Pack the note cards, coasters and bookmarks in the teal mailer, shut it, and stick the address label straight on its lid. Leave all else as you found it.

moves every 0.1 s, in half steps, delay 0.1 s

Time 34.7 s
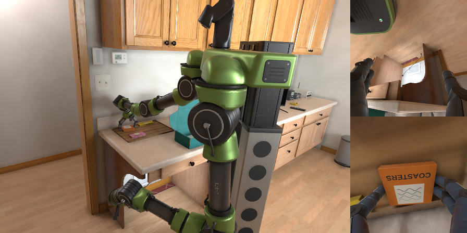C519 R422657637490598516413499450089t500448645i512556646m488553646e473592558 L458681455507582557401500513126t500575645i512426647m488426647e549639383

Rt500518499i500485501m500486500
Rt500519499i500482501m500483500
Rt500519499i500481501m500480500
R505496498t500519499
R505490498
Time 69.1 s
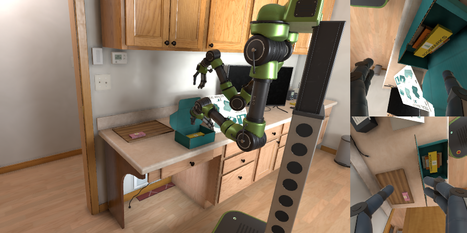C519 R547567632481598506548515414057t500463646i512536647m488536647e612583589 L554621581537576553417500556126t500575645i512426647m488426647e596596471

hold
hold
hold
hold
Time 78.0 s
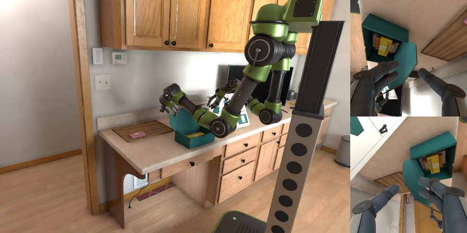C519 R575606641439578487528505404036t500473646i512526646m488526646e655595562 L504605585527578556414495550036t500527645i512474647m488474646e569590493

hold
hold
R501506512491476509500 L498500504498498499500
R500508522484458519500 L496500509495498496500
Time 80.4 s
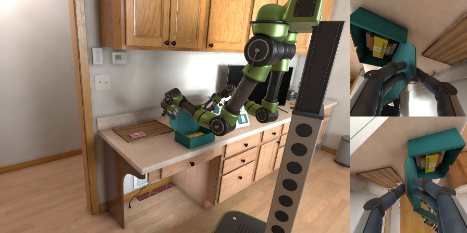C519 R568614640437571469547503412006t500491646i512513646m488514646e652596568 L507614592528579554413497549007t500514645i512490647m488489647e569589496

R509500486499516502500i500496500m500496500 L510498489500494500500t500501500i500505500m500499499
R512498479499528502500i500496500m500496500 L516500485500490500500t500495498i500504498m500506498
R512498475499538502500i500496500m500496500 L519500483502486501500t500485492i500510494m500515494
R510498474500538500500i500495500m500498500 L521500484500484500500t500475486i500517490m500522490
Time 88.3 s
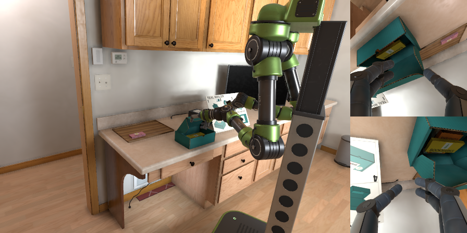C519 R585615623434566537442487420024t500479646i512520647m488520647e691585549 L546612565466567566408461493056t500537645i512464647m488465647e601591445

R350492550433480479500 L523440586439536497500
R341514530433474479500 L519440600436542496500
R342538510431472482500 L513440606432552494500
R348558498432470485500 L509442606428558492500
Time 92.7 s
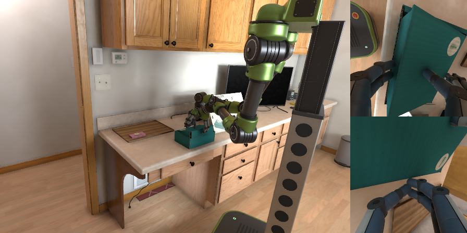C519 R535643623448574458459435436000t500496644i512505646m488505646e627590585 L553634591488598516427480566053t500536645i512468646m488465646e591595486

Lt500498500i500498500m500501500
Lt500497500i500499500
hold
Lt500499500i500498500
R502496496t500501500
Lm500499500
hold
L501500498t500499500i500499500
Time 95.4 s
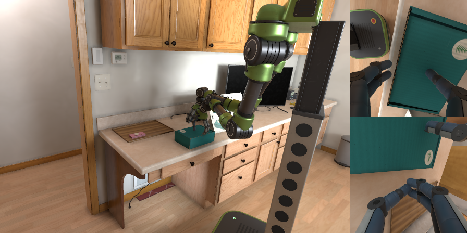C519 R537634626448574458459435436000t500497644i512505646m488505646e627590586 L554636590499600501425498566064t500541645i512460646m488460647e589593494

R501498498
hold
L502498496
hold
hold
L501498498
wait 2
R498506550506512492500t500498500i500501500m500501500
R497514603510524483500t500489502i500509501m500509501
R499518646514536476500t500480502i500517501m500518501
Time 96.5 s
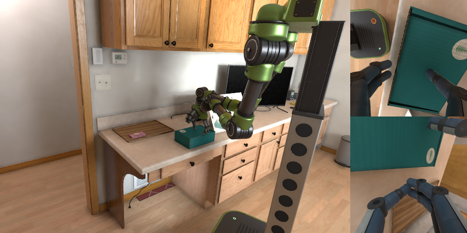C519 R537635630449576460456437437000t500496644i512505646m488505646e626590587 L554636590499600501425498566064t500541645i512460646m488460647e589593494

R503516659516544472500t500479501i500519501m500519501
R511508663517550470500
R518498662517558470500i500507500m500507500
R530486659515568474500t500498500
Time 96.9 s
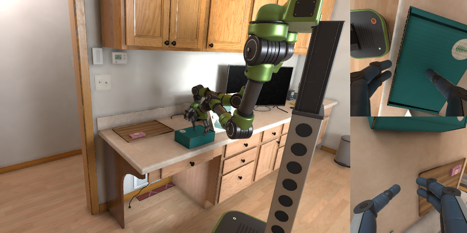C519 R538638660455587481429452449033t500474645i512524647m488524647e614580602 L553636590499600501425498566064t500541645i512460646m488460647e589593494

R543478654513576477500 L502498496
R562474648507584486500
R580472638501590494500
R602470625493592505500
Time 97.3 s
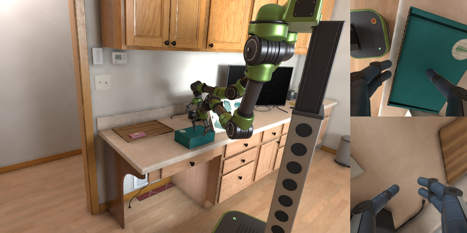C519 R547634685460592504409461485034t500474645i512525647m488525647e610570615 L554636590499600501425498566064t500541645i512460646m488460647e589593494

R620470611486592515500
R635470594479590525500
R640472583474584532500
R624490564475572534500
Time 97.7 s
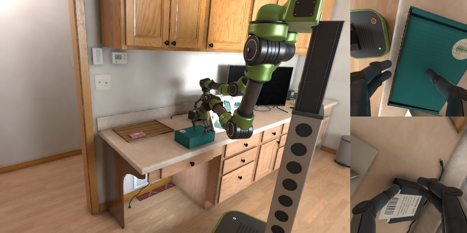C519 R567630703455588517419452535034t500474645i512525647m488525647e620569624 L554636590499600501425498566064t500541645i512460646m488460647e589593494

R596508549478556532500
R558516528486536520500
hold
R508502502498506504500
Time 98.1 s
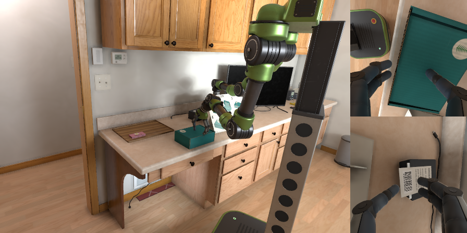C519 R579632710448583521439447559034t500474645i512525647m488525647e629569628 L554636590499600501425498566064t500541645i512460646m488460647e589593494

hold
hold
hold
hold
R493522501
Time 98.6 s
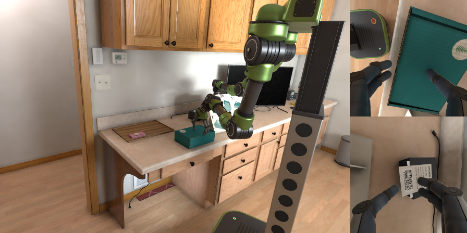C519 R580632710448583521439447559034t500474645i512525647m488525647e629569628 L554636590499600501425498566064t500541645i512460646m488460647e589593494

R485546504500498500500
R479558507
R480552510
R485536508
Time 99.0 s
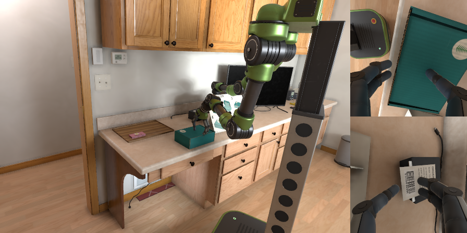C519 R577639711448583521439447559034t500474645i512525647m488525647e627565632 L554636590499600501425498566064t500541645i512460646m488460647e589593494

R488516506
R491496505
R494484504
R493474505
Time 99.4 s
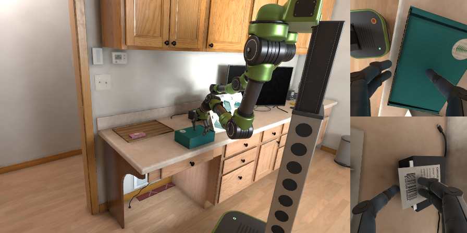C519 R575642713448583521439447558035t500474645i512525647m488525647e625560635 L554636590499600501425498566064t500541645i512460646m488460647e589593494

R493470505
R494474504
hold
hold
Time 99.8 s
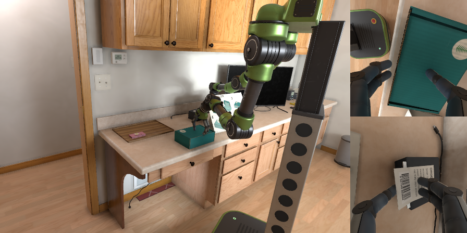C519 R574638714448583521439447558035t500474645i512525647m488525647e624559635 L554636590499600501425498566064t500541645i512460646m488460647e589593494

hold
hold
R502496496
Rt500504500i500495500m500495500 L498498499t500496500i500504500m500504499
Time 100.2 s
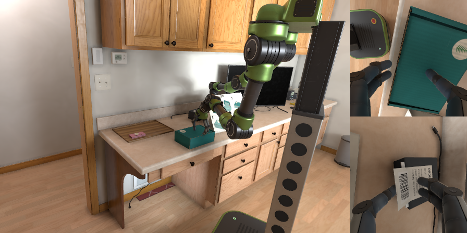C519 R574638714448583521439447558035t500474645i512525647m488525647e624559635 L554636590499600501425498566064t500541645i512460646m488460647e589593494

R503496495t500505500i500494500 L484490506504496497500t500488500i500512500m500512499
R503496493t500505500i500494500m500495500 L469482514506492492500t500488500m500512500
R505496494t500505500i500494500m500494500 L455476520508490488500t500488500i500512500m500512500
R505496494t500505500i500494500m500495500 L451474523508490488500t500488500i500512500m500512500
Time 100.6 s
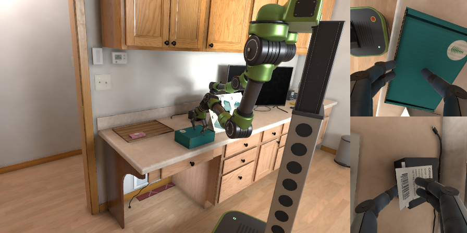C519 R574638714448583521439447559023t500479645i512519647m488520647e624560635 L550634592502600504423499564041t500530646i512471646m488471647e587592497

R505498494t500505500i500494500m500494500 L449474522508490488500t500488500i500512500m500512500
R506498492t500505500i500494500m500494500 L451472523510490489500t500495500i500504500m500504500
R506498492t500505500i500494500m500494500 L451474523510490489500t500496498i500503499m500503499
R506496492t500505500i500494500m500494500 L451474523510490489500t500497500i500503500m500503500
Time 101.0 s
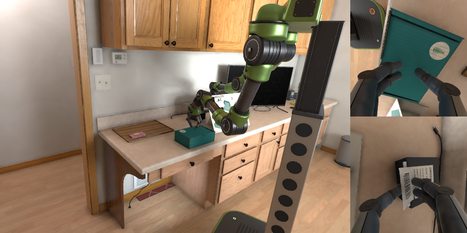C519 R575638713448583521439447559012t500484645i512513647m488514647e625561634 L543630596508599508420502560023t500520646i512480646m488480646e584591501

R506496492t500505500i500494500m500494500 L449474522510490489500t500497500i500502500m500502500
R504496491t500505500i500494500m500494500 L449472522510490489500t500494499i500504499m500504499
Rt500505500m500494499 L448472524511490492500t500498500i500502500m500502500
R503498495t500505500i500497499m500498499 L454474522511490492500t500498500
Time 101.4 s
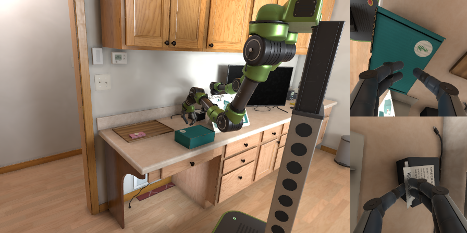C519 R576638713448583521439447558000t500490646i512506648m488508647e626563633 L533626601514598514416504555014t500515644i512484646m488484646e578588507

Rt500503498i500496498m500497498 L466482515t500496498i500504499m500504499
Rt500506496i500493496m500494497 L481490507504496495500t500500501i500500501m500500501
Rt500510494i500490495m500490495 Lt500496499i500503499m500503499
R502494496m500490496 L501496498t500502501i500499501m500499501
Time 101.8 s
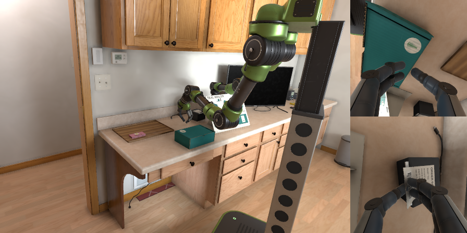C519 R575638713448583521439447558000t500491645i512505647m488507646e626563633 L529624603517597518415505552011t500513645i512485646m488485646e575586509

R502486496t500509496 Lt500503501
R499476497m500491497 Li500499501m500499501
R496462500
R491452505
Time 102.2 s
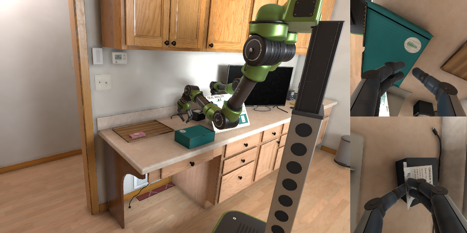C519 R575635713448583521439447558000t500492644i512505646m488506646e626564632 L529623603517597518415505552014t500516646i512485647m488484647e575586509

R487438509
R482432514
R482428514
R479426512502502501500
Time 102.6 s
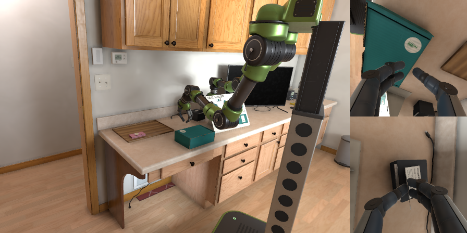C519 R573625715448583521439447558000t500492644i512504646m488506646e624561634 L529623603517597518415505552015t500516646i512485647m488484647e575586509

R454416494511508505500
R424406470524514509500
R394410438532516513500
R385422411533516514500
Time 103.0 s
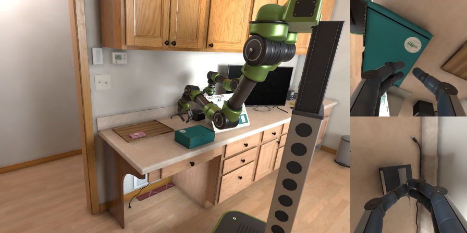C519 R562611713447578532444439556000t500492644i512504646m488506646e621566628 L529623603517597518415505552015t500516646i512485647m488484647e575586509

R391440385531514515500
R406456364528514516500
R431474347526512515500
R455488334524510514500
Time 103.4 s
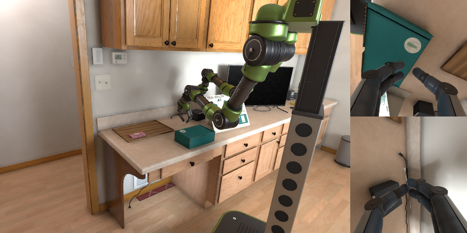C519 R545603694445567549454426549000t500492644i512504646m488506646e619578610 L529623603517597518415505552015t500516646i512485647m488484647e575586509

R480502329521506512500
R499510326518504513500
R516518328516502512500
R527522329514500511500
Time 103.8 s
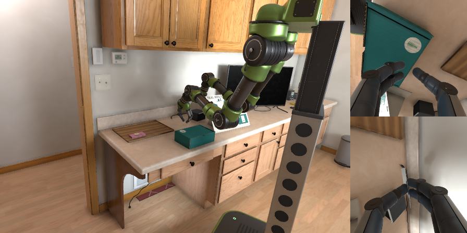C519 R543604666442557558461418542000t500492644i512504646m488506646e629590588 L529623603517597518415505552015t500516646i512485647m488484647e575586509

R535524330511500510500
R539526332509498509500
R540530335508496511500
R540532335508494511500
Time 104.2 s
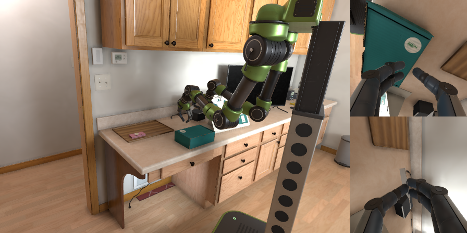C519 R548608642440552561464414537000t500492644i512504646m488506646e642595574 L529623603517597518415505552015t500516646i512485647m488484647e575586509

R540534337506494512500
R540536339503492512500
R534550352499488515500
R528560372496486518500
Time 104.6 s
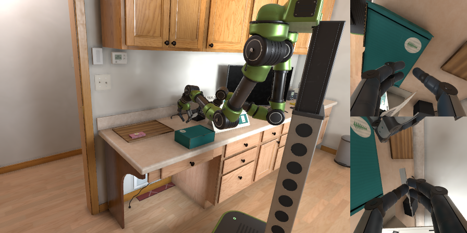C519 R554614612434545560470411533000t500492644i512504646m488506646e667594563 L529623603517597518415505552015t500516646i512485647m488484647e575586509

R519550414
R511530454
hold
R500504496499498502500
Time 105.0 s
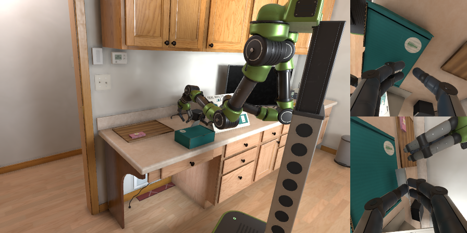C519 R556620601429542556473409533000t500492644i512504646m488506646e676593563 L529623603517597518415505552015t500516646i512485647m488484647e575586509

hold
hold
hold
R498500499499500502500 L504500497494500508500
